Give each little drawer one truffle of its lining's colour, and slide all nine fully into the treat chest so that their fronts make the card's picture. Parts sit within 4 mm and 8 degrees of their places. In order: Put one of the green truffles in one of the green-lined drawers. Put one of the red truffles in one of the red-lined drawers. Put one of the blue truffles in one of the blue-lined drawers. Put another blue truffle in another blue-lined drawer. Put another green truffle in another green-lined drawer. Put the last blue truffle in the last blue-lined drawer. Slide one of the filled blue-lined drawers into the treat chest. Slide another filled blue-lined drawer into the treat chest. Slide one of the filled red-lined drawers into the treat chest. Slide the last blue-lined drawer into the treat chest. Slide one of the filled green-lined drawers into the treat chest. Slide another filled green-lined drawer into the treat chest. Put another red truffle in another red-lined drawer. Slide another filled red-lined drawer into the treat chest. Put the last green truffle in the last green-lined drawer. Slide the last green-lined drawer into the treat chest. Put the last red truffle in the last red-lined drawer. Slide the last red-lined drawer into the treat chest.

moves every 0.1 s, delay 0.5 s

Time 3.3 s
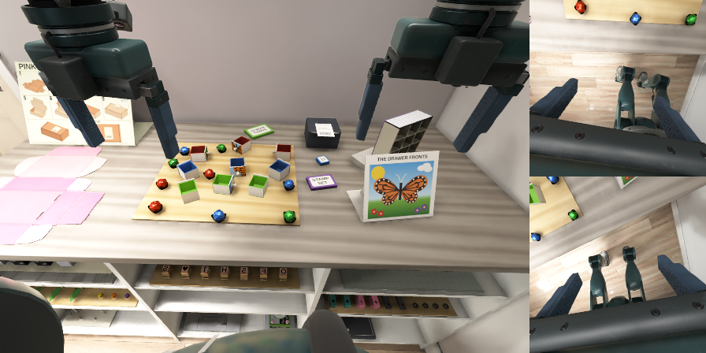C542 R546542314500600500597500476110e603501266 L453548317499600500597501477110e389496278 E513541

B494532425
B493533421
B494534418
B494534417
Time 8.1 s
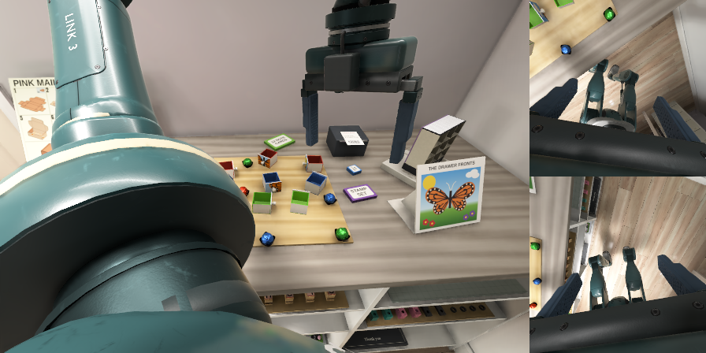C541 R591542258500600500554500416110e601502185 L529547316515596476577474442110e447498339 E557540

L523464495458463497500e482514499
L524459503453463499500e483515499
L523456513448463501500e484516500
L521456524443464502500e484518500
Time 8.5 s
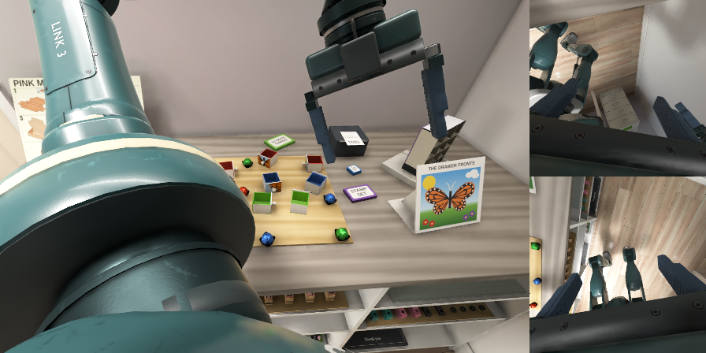C541 R591542258500600500554500416110e601502185 L537540309539579452589454496110e440501338 E557540

L518457535439465503500
L514462546434468504500
L510471555430470505500
L507483563427473505500
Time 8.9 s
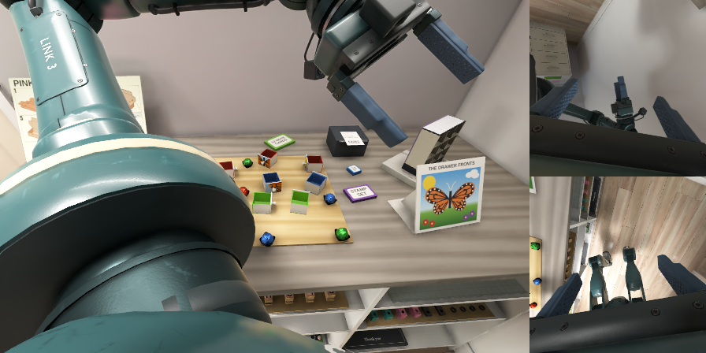C541 R591542258500600500554500416110e601502185 L546523309570541442570475567110e433507337 E557540

L503497566424475505500
L500513566422477505500
L497530561421478505500
L496546553420479505500e499524506
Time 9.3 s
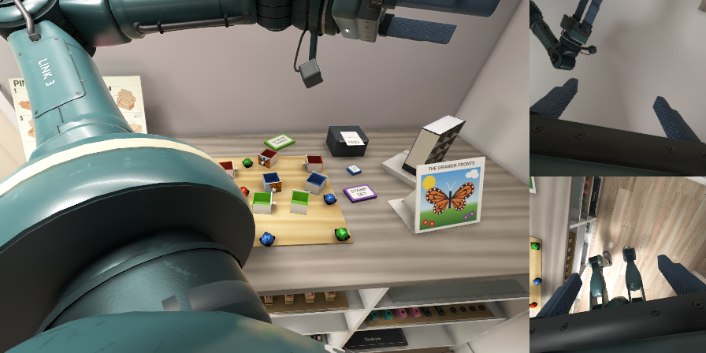C541 R591542258500600500554500416110e601502185 L553508327593500464530555578110e427515338 E557540

L496560540421480506500e500521506
L494569525422481508500e503519506
L493576507424481510500e504519507
L491579491427481513500e506518508
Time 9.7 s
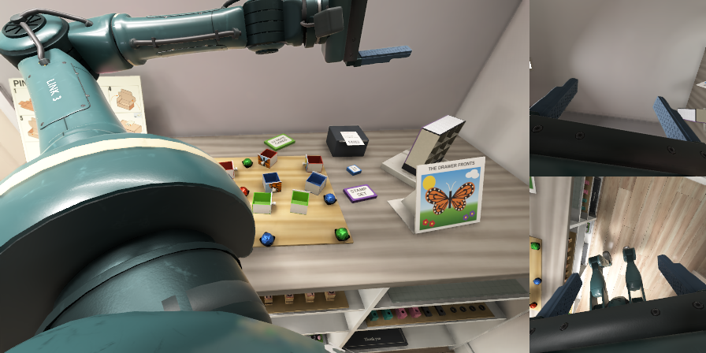C541 R591542258500600500554500416110e601502185 L553512354599491507510599489110e424525339 E557540

L487577477432480517500e509517509
L481568469439479520500e508514508
L474553469450479523500e507509506
L467538476463480524500e504505504
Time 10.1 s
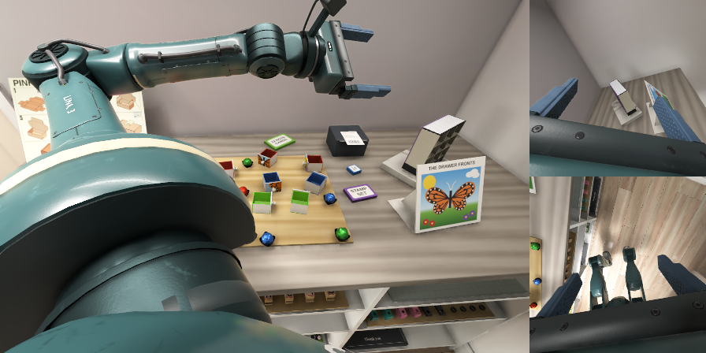C541 R591542258500600500554500416110e601502185 L551539365593525527517535408110e425533342 E557540

L463524486474482523500e501503501
L461513494483483522500e499501500
L460506499488483520500e498500500
L461501501491484519500e497500498
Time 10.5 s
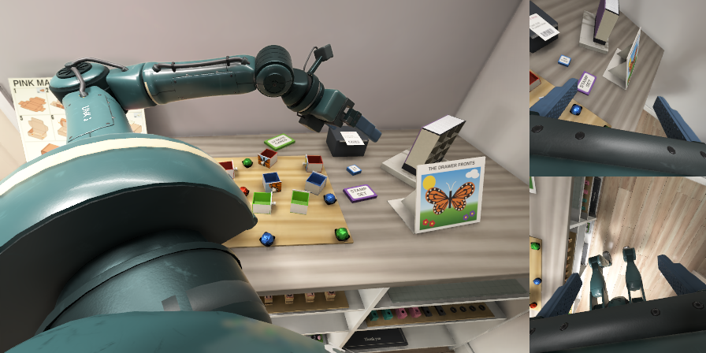C541 R591542258500600500554500416110e601502185 L542569353570571509551460424110e428539345 E557540

L462499502493485518500e498500499
L463497501495486517500e498501500
L466496500496487515500e497501498
L468495499496489513500e497501499
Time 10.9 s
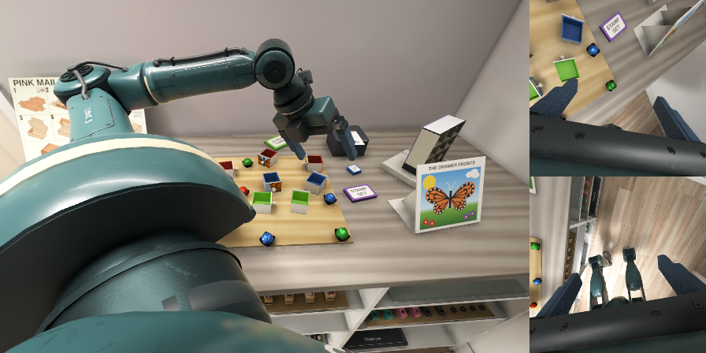C541 R591542258500600500554500416110e601502185 L528574350546588504576462448110e428539344 E557540

L471495499497490512500
L475494499498491511500
L478495499498492510500
L482496499498494508500
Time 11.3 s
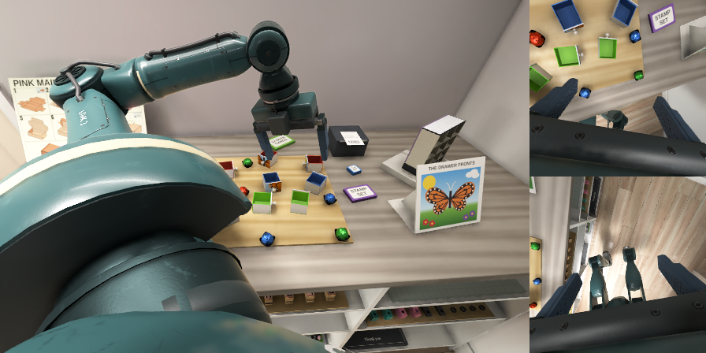C541 R591542258500600500554500416110e601502185 L512573350524597503592479468110e427539344 E557540

L486496499499495506500
L489497499500496505500
L493498499500498503500
L497499500500499502500
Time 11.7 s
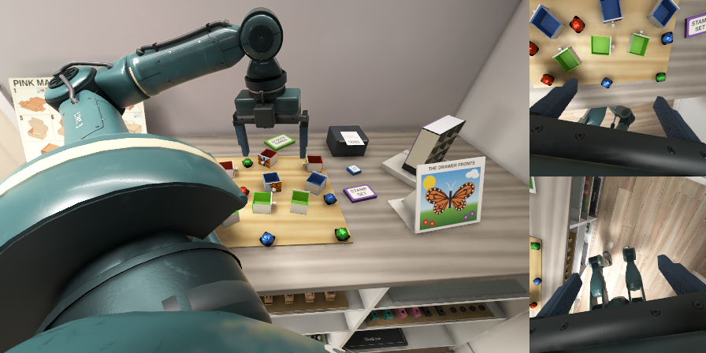C541 R591542258500600500554500416110e601502185 L502571349508600501598493481110e426539343 E557540

hold
hold
hold
L493506505500500500460
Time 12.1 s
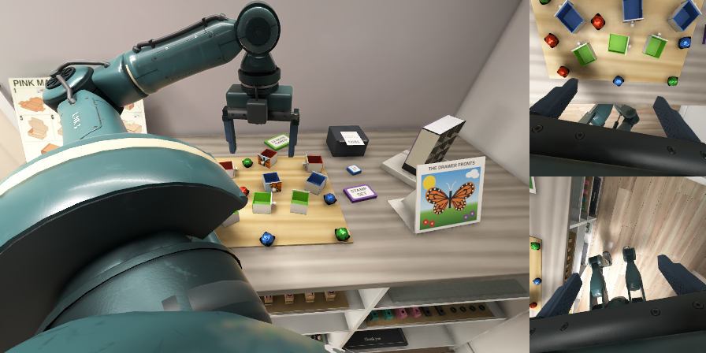C541 R591542258500600500554500416110e601502185 L497570349501600500599499487110e425539342 E557540

L486513511500500500460
L477521517500500500460e477498481
L471527522500500499460e475497476
L467530525500500499460e475495474
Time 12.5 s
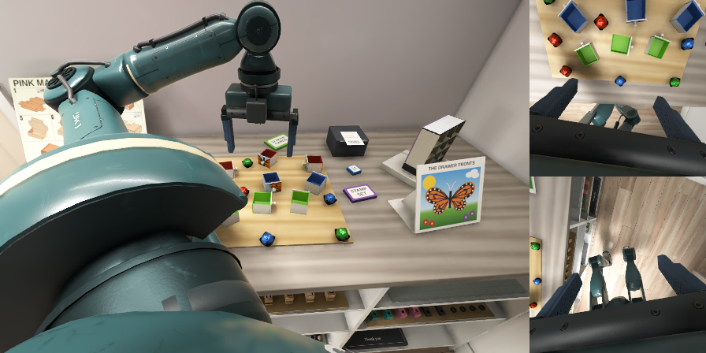C541 R591542258500600500554500416110e601502185 L497570349500600500599500487110e426539343 E557540

L465531526500500500461e479493476
L465531526e484495480
L466531526500499500500e488495484
L466531526e490498487
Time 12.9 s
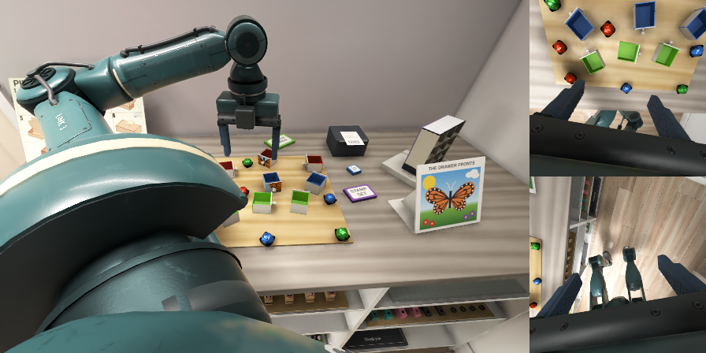C541 R591542258500600500554500416110e601502185 L488578356500600500599500487083e417538335 E557540

L465532526
L465531526
L466531526
L468530526
